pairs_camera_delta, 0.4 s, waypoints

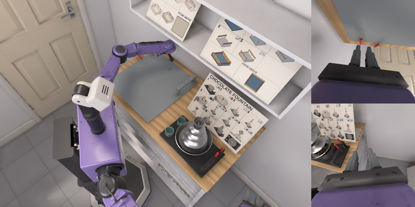R 429 411 1005, 40 -36 85, 89 39 -25, 31. L 15 -374 1675, -35 -1 94, -83 48 -30, 19. Base. Camera 1325, 0 -53 -85

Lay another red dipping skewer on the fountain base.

R: position x=+0 y=+0 z=+0 | L: position x=-27 y=-22 z=+72 rotation rx=-1.5 ry=-1.0 rz=-4.9 | base forward=+0 left=+0 turn_left=+0.0
